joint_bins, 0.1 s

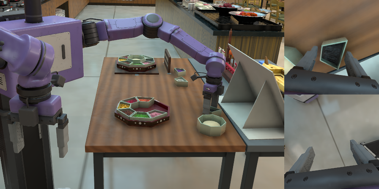R joints 147 35 19 85 114 86 -132, 550 -350 1028, 0 0 -100, 87 49 0, 94. L joints 107 55 44 63 92 79 158, 564 505 834, 0 0 -100, -3 100 0, 72. Torso joints 714. Base. Camera 1093 -700 1413, -56 74 -38, 79 61 3

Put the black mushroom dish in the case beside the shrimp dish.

128 128 128 128 128 128 128 255 128 128 128 128 128 128 128 109 128 128 128 128
